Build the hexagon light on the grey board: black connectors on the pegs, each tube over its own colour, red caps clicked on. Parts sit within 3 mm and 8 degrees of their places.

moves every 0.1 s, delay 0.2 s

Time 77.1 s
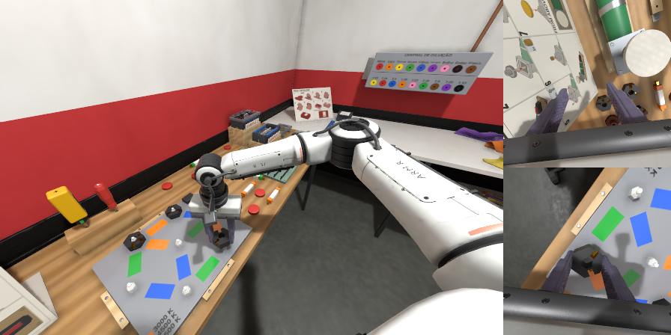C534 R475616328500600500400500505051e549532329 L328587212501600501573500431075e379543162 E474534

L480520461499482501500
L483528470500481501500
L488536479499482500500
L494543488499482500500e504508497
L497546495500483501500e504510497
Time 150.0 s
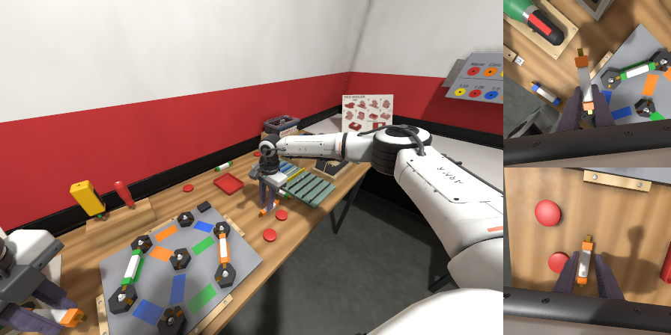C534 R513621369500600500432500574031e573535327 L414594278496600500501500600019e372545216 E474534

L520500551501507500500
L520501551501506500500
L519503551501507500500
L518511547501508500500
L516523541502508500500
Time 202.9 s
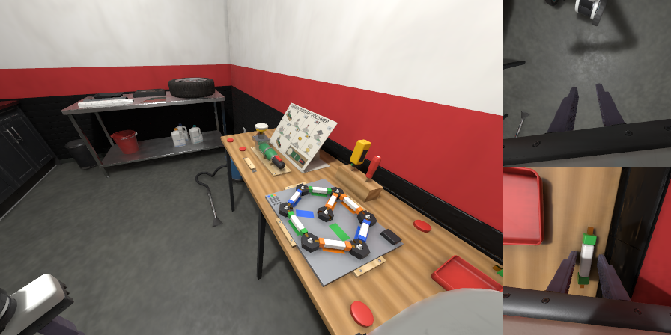C534 R689628301517598507591482536041e631519256 L414609266500600500445500416035e370539205 E474534

hold
hold
hold
hold
hold
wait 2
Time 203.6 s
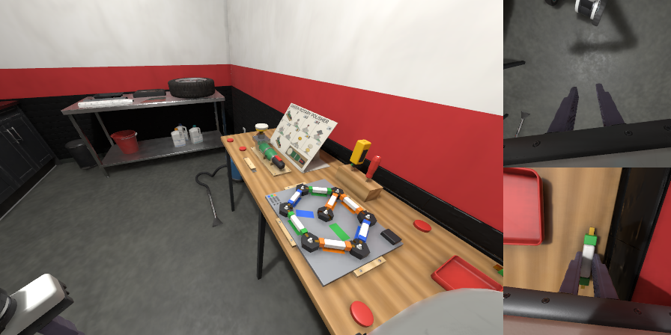C534 R689628301517598507591482536019e631519256 L414609266500600500445500416035e370539205 E474534

hold
hold
R496484500
R489469501
R477465505500500501500
R465471512500500503500
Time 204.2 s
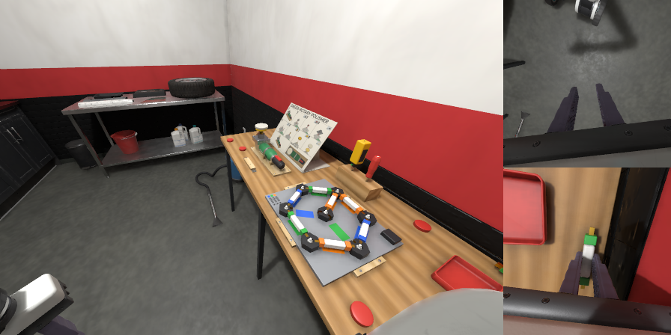C534 R687624301517598506591482536019e631517255 L414609266500600500445500416035e370539205 E474534

R459478516500500503500e492477495
R456484518500500503500e492481498
R454491518500500503500e492483504
R452497519500500503500e493487507
R452499519500500503500
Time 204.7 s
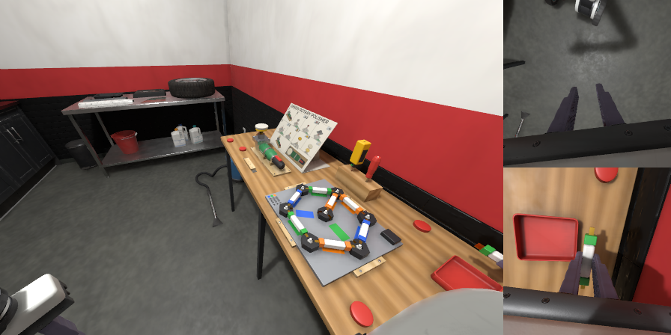C534 R666611309513599506592485536019e626502252 L414609266500600500445500416035e370539205 E474534

R453500519500500503500
R453500519500500503500
R452500519500500503500
R452500519500499503500
R452501519500499503500
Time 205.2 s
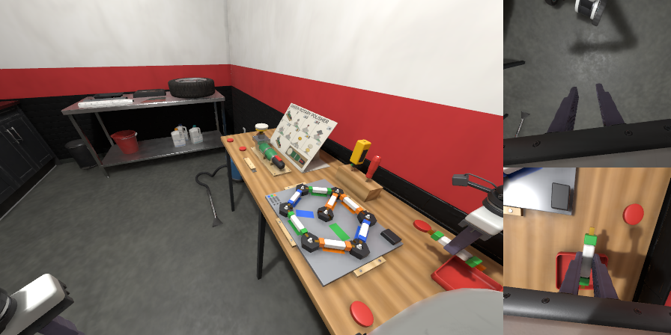C534 R640610319509599506593490536019e622496258 L414609266500600500445500416035e370539205 E474534

R453501518500500503500
R453500518
R452500519500500503500e501509518
R452500519500500503500e503513519
R453500519500500503500
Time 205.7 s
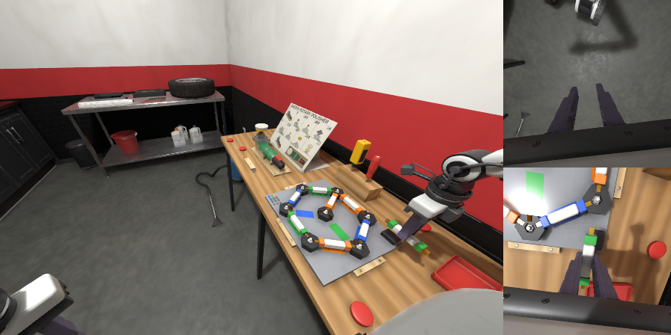C534 R613610330505600506593493537019e620495267 L414609266500600500445500416035e370539205 E474534

R453501519500500503500
R453504519500500503500
R455508518
R464512515500500502500
R475513511
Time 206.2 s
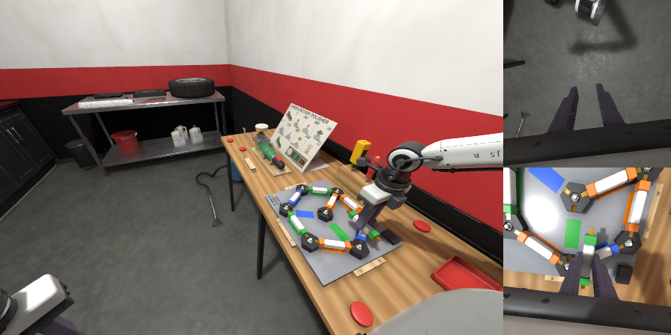C534 R589611339500600505593498537019e621505280 L414610266500600500445500416035e370539205 E474534

R487508505501500502500
hold
hold
hold
R499504501
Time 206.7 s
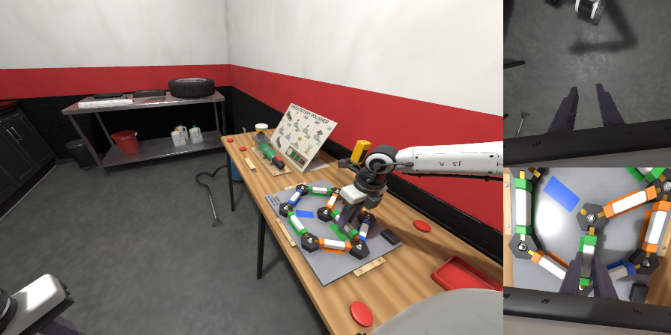C534 R577616344498600505593500537019e622518287 L414610266500600500445500416035e370539205 E474534

R498508501
R498509500500500499500
R500507500
R501504499
R501502498
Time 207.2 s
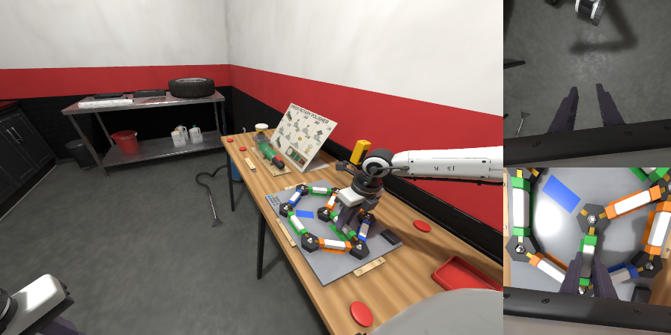C534 R577619344498600505593500537019e622521288 L414610266500600500445500416035e370539205 E474534

R500503498499500500500
R500505500498500499500
R500508501497499499500
R500509501497499499500
R500506500498500499500
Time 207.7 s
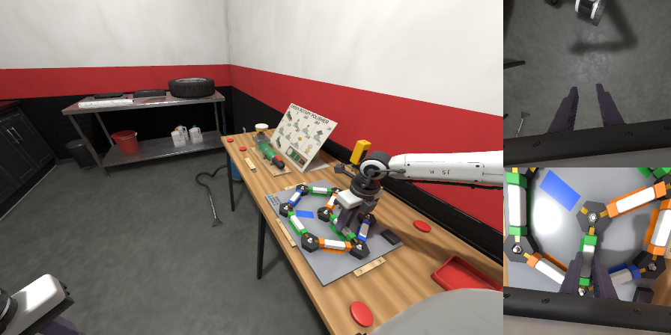C534 R577621343499600504593499537019e623524289 L414610266500600500445500416035e370539205 E474534

R500502500
hold
hold
R500500500500500500516
hold
hold
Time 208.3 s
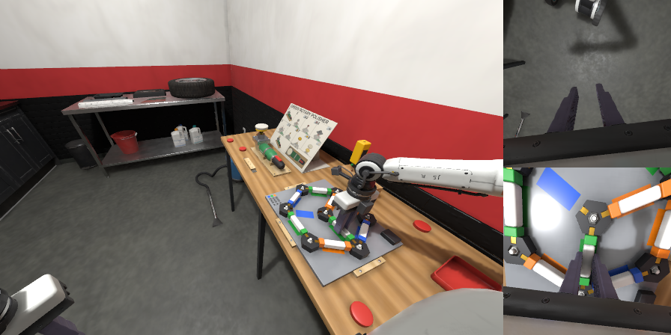C534 R577624343500600500593500537019e623531290 L414610266500600500445500416035e370539205 E474534

hold
R500497500 L498499499500499500500
R500482500 L489494493500494500500
R500465500 L478488486500489500500
R499453499 L470485481500485500500
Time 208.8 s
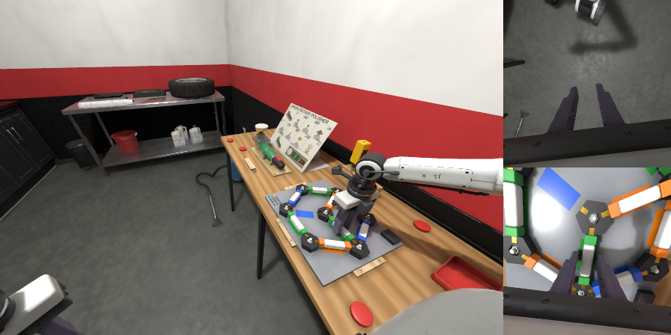C534 R577623343500600500593500537035e623530289 L414609266500600500446500416035e370539205 E474534

R499448499 L466483480500483500500
R500447500 L465482479500482500500
R500447500 L466482479500482500500
R501447500499500500500 L466482479499482500500
R500449500 L465482479499482501500
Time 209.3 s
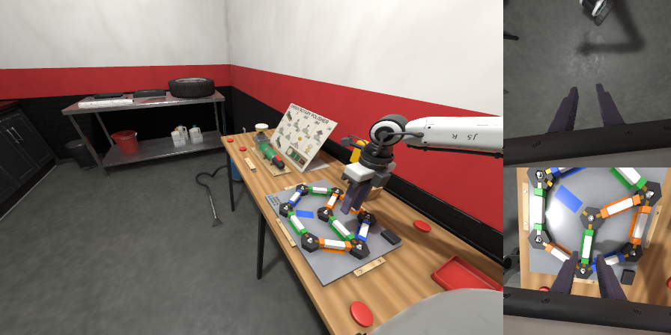C534 R577595344500600501593499537035e622514285 L396600254500600500475501403035e371536185 E474534

R500460500 L465482478500482501500
R500472500 L465482479500482500500
R500486500 L466482479500482500500
L466483479499482501500
R501501500 L466482479499483501500
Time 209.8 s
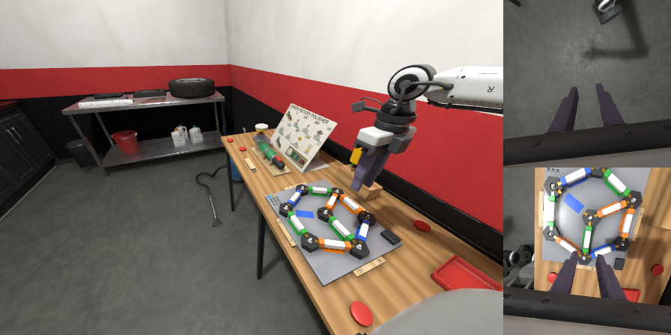C534 R577574343500600500593500537035e620505282 L379591244500600501506501400035e375534169 E474534

L467483480500484500500
L474487484500487500500
L482491489499490501500
L490495495499495501500
hold
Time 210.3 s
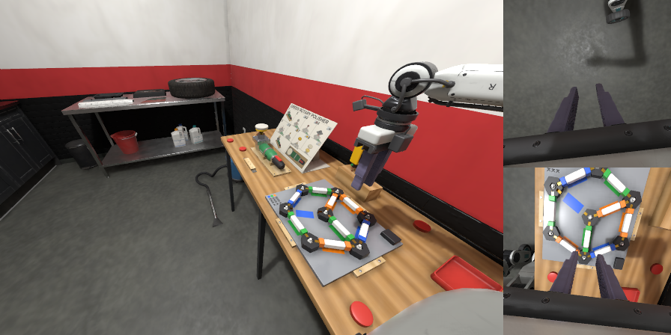C534 R577573343500600500593500537035e620505282 L360581232501600500539500408035e379534162 E474534

hold
hold
hold
hold
B503500500
B508500499
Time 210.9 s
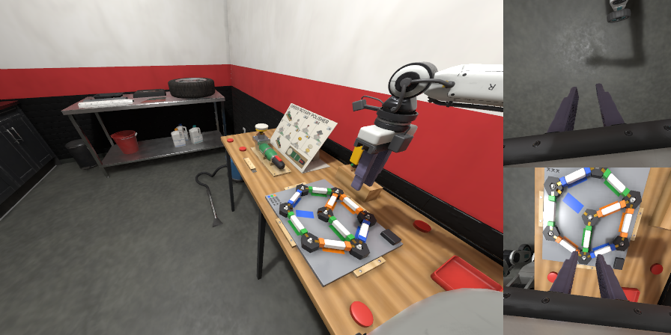C534 R577573343500600500593500537035e620505282 L359580231500600500541500409035e379534162 E474534

B513500499
B518500498
B522500498
B527500497
B532500497
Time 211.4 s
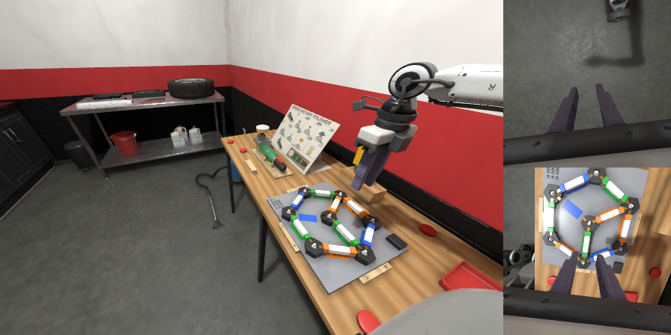C534 R577573343500600500593500537035e621505281 L359580231500600500541500409035e379534161 E474534

B537500497
B541500496
B545500496
B549500496
B552499495
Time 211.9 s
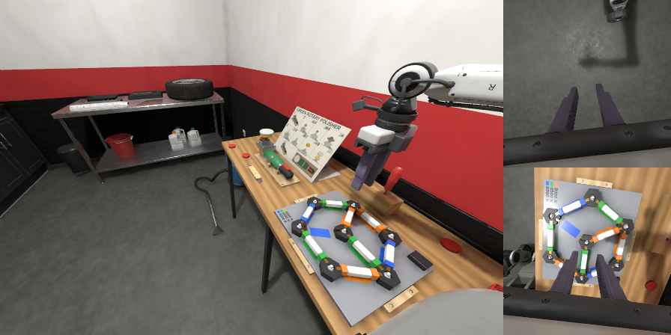C534 R577573343500600500593500537035e620505282 L359580231500600500541500409035e379534162 E474534

B555499494
B559500494
L500500500 B562500494
B564500494
B566500494
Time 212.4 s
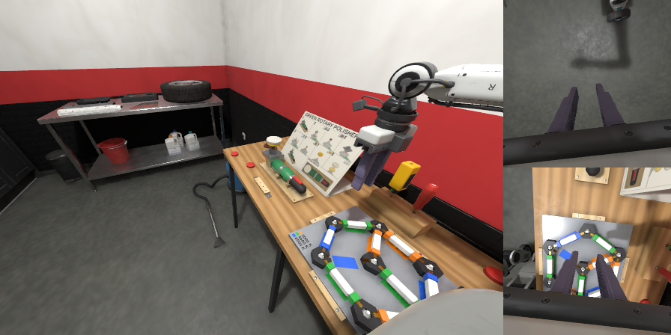C534 R577573343500600500593500537035e620505282 L359580231500600500541500409035e378534162 E474534

B569499494
B570499493
B571500493
B572500493
B573499494
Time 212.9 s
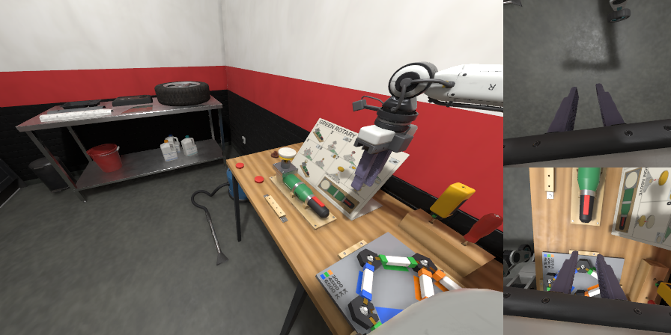C534 R577573343500600500593500537035e622505279 L359580231500600500541500409035e381534158 E474534

B572499493
B572500493
B572500493
B571500494
B569499494
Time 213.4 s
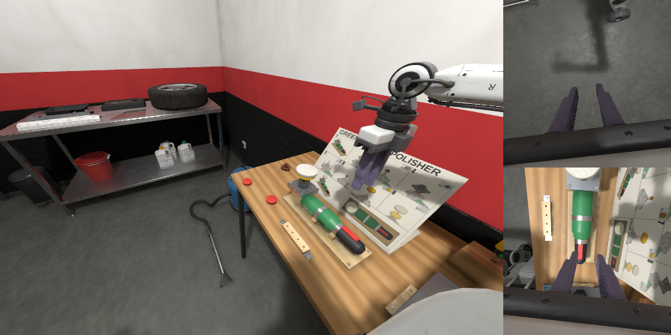C534 R577573343500600500593500537035e620505282 L359580231500600500541500409035e378534162 E474534

B567499493
B566500493
B564500494
B561500495
B557500495
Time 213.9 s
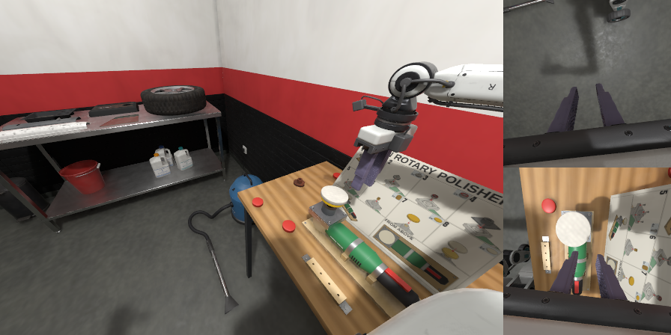C534 R577573343500600500593500537035e622505279 L359580231500600500541500409035e380534158 E474534

B554500495
B551499495
B547499495
B543500496
B539500496
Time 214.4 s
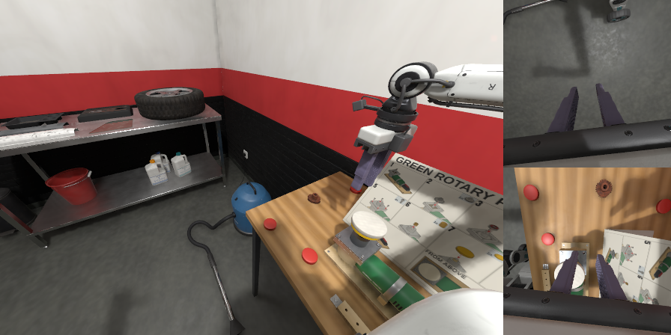C534 R577573343500600500593500537035e621505280 L359580231500600500541500409035e380534159 E474534

B535500497
B530500497
B525500498
B521500498
B516500498
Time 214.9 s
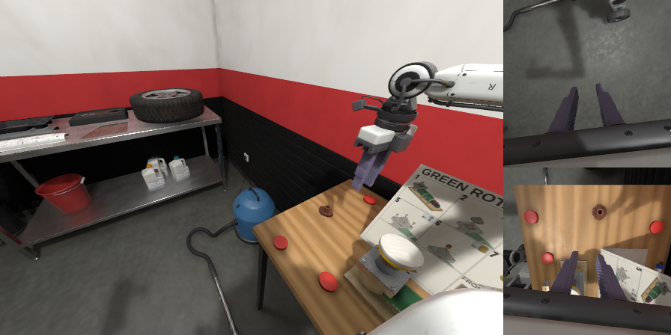C534 R577573343500600500593500537035e621505281 L359580231500600500541500409035e379534160 E474534

B510500499
B505500500
B502500499
B500500496
B500500491
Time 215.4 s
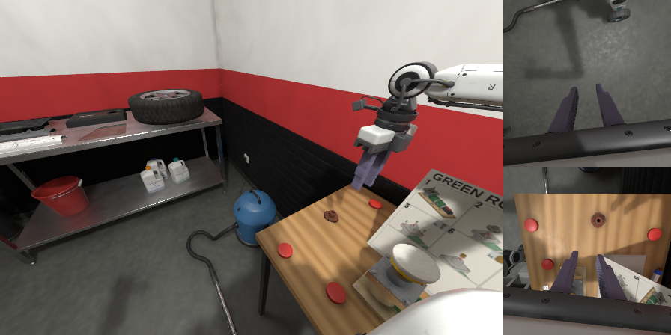C534 R577573343500600500593500537035e620505282 L359580231500600500541500409035e379534162 E474534

B500500486
B500500481
B500500477
L500500501 B500500473
B500500468
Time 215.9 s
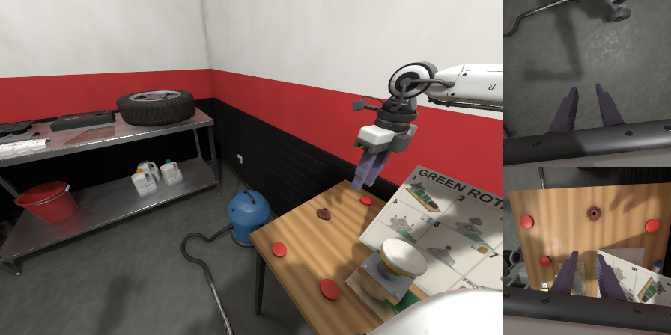C534 R577573343500600500593500537035e620505283 L359580231500600500541500409035e379534161 E474534

R501500500 B500500464
B500500460
B500500455
R500500499 B500500451
B500500448
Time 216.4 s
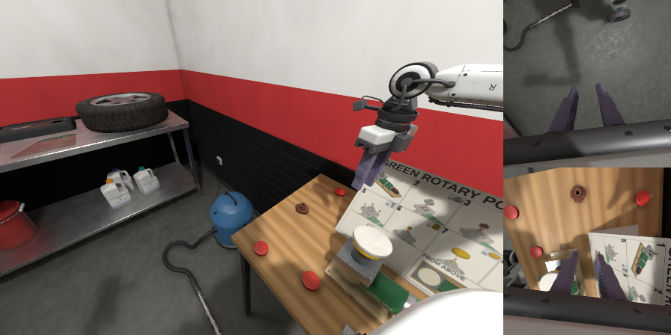C534 R577573343500600500593500537035e620505282 L359580231500600500541500409035e379534162 E474534

B500500445
B500500441
L501500501 B500500437
R501500500 B500500434
B500500432
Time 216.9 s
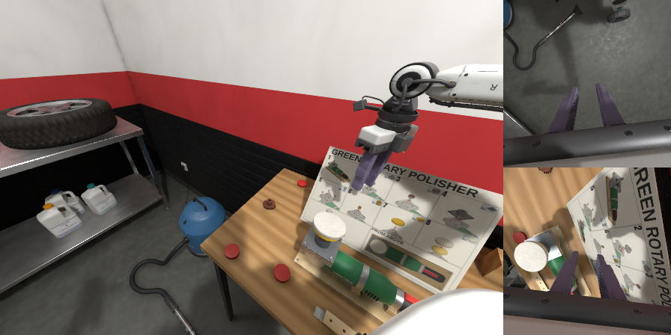C534 R577573343500600500593500537035e619505284 L359580231500600500541500409035e380534159 E474534

B500500429
B500500427
R500500500500501500500 B500500424
B500500422
B500500421
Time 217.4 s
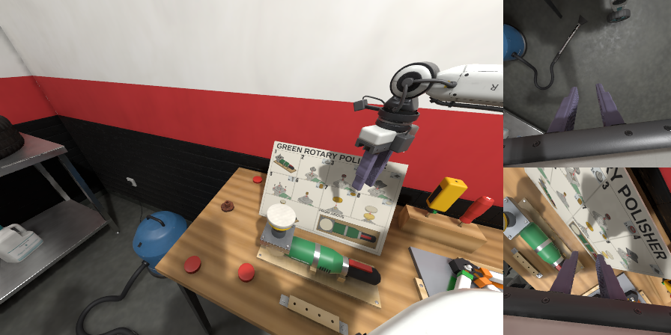C534 R577573343500600500593500537035e621505282 L359580232500600500541500409035e378534162 E474534

B500500420
B500500418
B500500416
B500500416
B500500416
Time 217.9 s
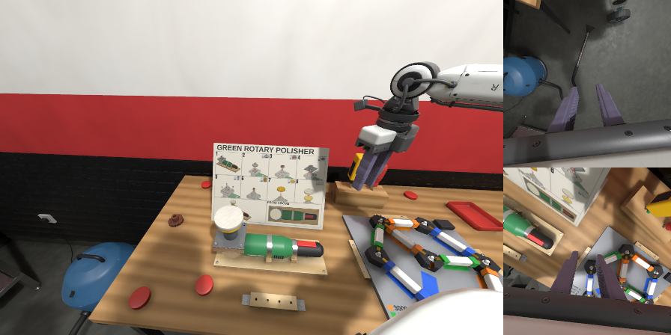C534 R577573343500600500593500536035e618505285 L359580232500600500541500409035e380534158 E474534

B500500416
B500500415
B500500415
B500500416
B500500418
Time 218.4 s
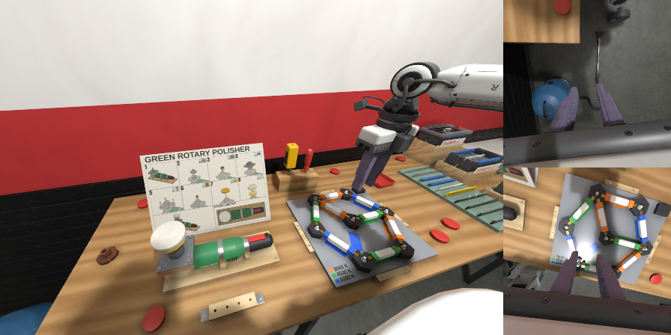C534 R577573343500600500593500536035e618505285 L359580232500600500541500409035e380534158 E474534

B500500419
B500500420
B500500421
B500500423
B500500425
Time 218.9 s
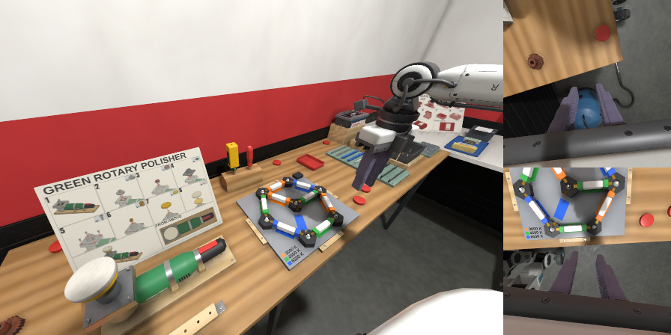C534 R577573343500600500593500536035e618505285 L359580232500600500541500409035e380534158 E474534

B500500427
B500500430
B500500433
B500500436
B500500439
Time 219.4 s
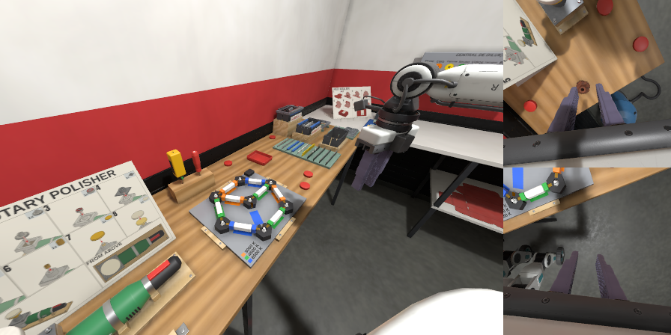C534 R577573343500600500593500536035e621505281 L359580232500600500541500409035e378534162 E474534

B500500442
B500500445
B500500449
B500500453
L499500499 B500500457
